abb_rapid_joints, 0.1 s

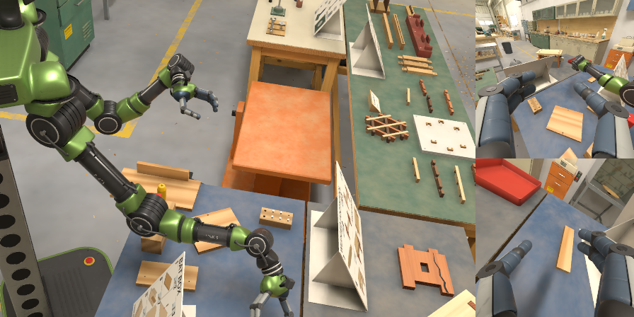R joints 43 37 62 -33 -58 125, 470 -818 927, -50 -77 -40, -82 28 49, 72, tips 0 -45 146, 12 44 146, -12 43 146. L joints -17 32 102 87 -102 45, 559 -160 1198, 28 -95 -15, -96 -27 -10, 59, tips 0 38 145, 12 -37 146, -12 -37 146. Torso joints 578. Base. Camera -37 -1353 2108, 41 65 -64, 88 -46 9
T_ROB_R: MoveAbsJ [42.6,36.6,61.7,-33.2,-57.9,125.4], vmax, fine, tool0;
T_ROB_R: g_MoveTo 71.6;
T_ROB_R: Set_thumb [0.0,-44.9,145.5];
T_ROB_R: Set_index [11.5,44.0,146.3];
T_ROB_R: Set_middle [-11.5,43.4,146.5];
T_ROB_L: MoveAbsJ [-17.1,32.5,102.4,87.5,-101.9,45.2], vmax, fine, tool0;
T_ROB_L: g_MoveTo 58.6;
T_ROB_L: Set_thumb [0.0,38.4,145.1];
T_ROB_L: Set_index [11.5,-37.3,146.1];
T_ROB_L: Set_middle [-11.5,-37.3,146.2];
Set_torso [578.5];
Set_base [0.0,0.0,0.0];

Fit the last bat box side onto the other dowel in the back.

T_ROB_R: MoveAbsJ [46.2,30.2,67.4,-31.1,-53.1,135.1], vmax, fine, tool0;
T_ROB_R: g_MoveTo 71.7;
T_ROB_R: Set_thumb [0.0,-44.8,145.5];
T_ROB_R: Set_index [11.5,44.4,146.3];
T_ROB_R: Set_middle [-11.5,43.8,146.5];
T_ROB_L: g_MoveTo 59.0;
T_ROB_L: Set_thumb [0.0,38.7,145.1];
Set_base [0.0,0.1,0.0];
